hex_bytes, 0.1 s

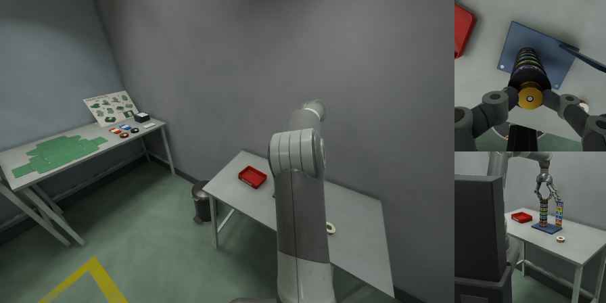R 351 516 609, 3 100 -1, 96 -4 -27, 24, tips 0 -25 175, 30 101 174, 0 22 177, -30 101 174. Base. Camera 1544, 0 58 82, 100 0 0

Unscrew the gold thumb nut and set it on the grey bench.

7F580080180281555DEFD800800800800800800800800800800800800800800800
